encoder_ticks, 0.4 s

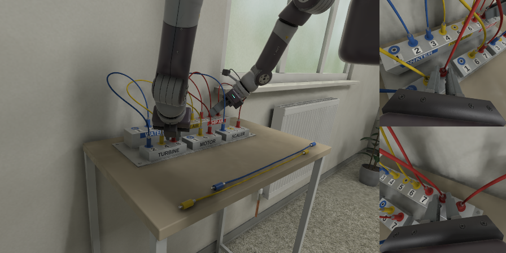R joints 5 70 30 56 114 30 33, 632 -132 74, 57 41 -71, 57 -82 -2, 19. L joints 7 57 52 61 126 39 10, 533 128 54, 55 -45 -71, -64 -76 -1, 18. Torso joints 898. Base. Camera 10 507 284, 73 -62 -30, -63 -78 6
2100,2841,2390,2682,3340,2389,2429,19,2123,2694,2642,2746,3479,2491,2163,18,898,0,0,2048

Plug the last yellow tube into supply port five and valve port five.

2105,2815,2409,2699,3352,2396,2412,18,2132,2672,2654,2764,3476,2496,2155,18,898,0,0,2048
